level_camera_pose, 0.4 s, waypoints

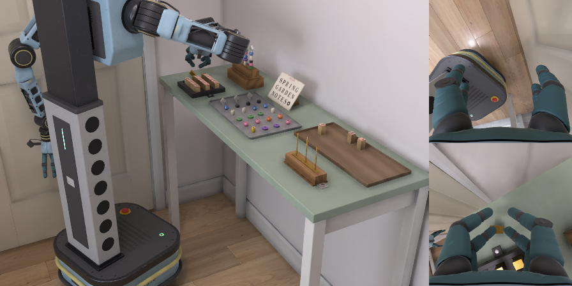R -80 744 2109, -17 81 57, 98 20 0, 23, tips 19 -20 131, 19 20 131, -19 14 129, -19 -15 130. L -702 1161 1983, 0 100 0, -3 0 100, 112, tips 19 66 131, 19 -66 131, -19 -66 131, -19 66 131. Base. Camera 1626, -1 47 88, 100 1 0
R480686777483581557598520500023t500500500i500500500m500500500r500500500 L325790746500600500497500600112t500500500i500500500m500500500r500500500 B500500500

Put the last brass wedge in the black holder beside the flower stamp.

R478685777462584537581511557024i500501500m500505502r500495501
